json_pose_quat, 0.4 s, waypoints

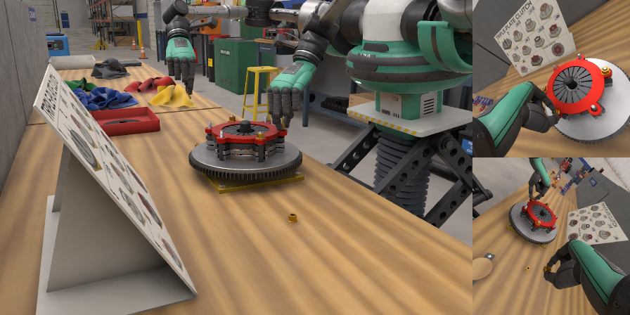R 507 -255 161, 0 0 -100, 15 99 0, 1, tips 15 36 124, 16 59 126, 6 46 62, -10 43 56, -22 42 51. L 377 43 120, -1 0 -100, -92 -38 1, 1, tips 16 -35 124, 16 -58 125, 6 -44 70, -10 -40 62, -21 -40 56. Base. Camera 796 821 342, -35 -88 -32, -93 37 -1
{"right": {"position": [0.507, -0.255, 0.161], "rotation": [0.001, -0.075, -0.997, -0.002], "gripper": 0.001, "thumb": [0.015, 0.036, 0.124], "index": [0.016, 0.059, 0.126], "middle": [0.006, 0.046, 0.062], "ring": [-0.010, 0.043, 0.056], "little": [-0.022, 0.042, 0.051]}, "left": {"position": [0.377, 0.043, 0.120], "rotation": [0.004, 0.831, -0.557, -0.004], "gripper": 0.001, "thumb": [0.016, -0.035, 0.124], "index": [0.016, -0.058, 0.125], "middle": [0.006, -0.044, 0.070], "ring": [-0.010, -0.040, 0.062], "little": [-0.021, -0.040, 0.056]}, "base": [0.000, 0.000, 0.000]}

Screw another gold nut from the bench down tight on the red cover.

{"right": {"position": [0.488, -0.267, 0.161], "rotation": [-0.001, 0.078, -0.997, -0.004], "gripper": 0.000, "thumb": [0.016, 0.052, 0.120], "index": [0.019, 0.043, 0.120], "ring": [-0.010, 0.043, 0.055], "little": [-0.021, 0.042, 0.051]}, "left": {"position": [0.376, 0.045, 0.121], "rotation": [0.012, 0.562, -0.827, -0.003], "gripper": 0.000, "thumb": [0.015, -0.049, 0.120], "index": [0.018, -0.044, 0.120], "middle": [0.006, -0.044, 0.066], "ring": [-0.010, -0.040, 0.058], "little": [-0.021, -0.040, 0.053]}}
